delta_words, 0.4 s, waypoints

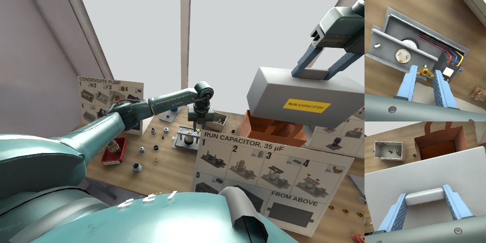R 330 125 307, 7 95 29, 97 0 -24, 59. L 82 447 410, 1 100 0, 100 -1 -3, 28. Base. Head 21 44. Camera 1418, 0 69 72, 100 0 0

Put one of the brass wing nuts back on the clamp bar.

R up 1 tipaway 0 close 10 L down 14 cw 1 close 28 B500500500
